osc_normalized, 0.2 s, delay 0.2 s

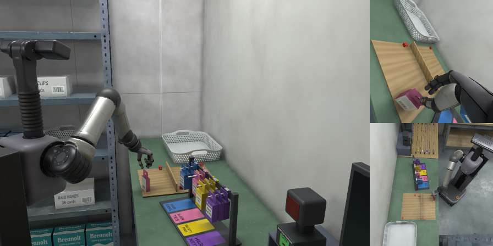R 566 -41 135, 0 0 -100, 90 -43 0, 14, tips 13 26 104, 20 52 105, 5 53 105, -8 34 55. Base. Camera -495 -945 721, 82 52 -26, 54 -84 1

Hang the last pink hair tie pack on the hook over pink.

[0.000, -0.008, -0.062, 0.000, 0.000, 0.000, 0.66, 0.000, 0.000, 0.000, 0.000, 0.000, 0.000, 0.000, 0.000, 0.000, 0.000, 0.000, 0.000, 0.000, 0.000, 0.000]
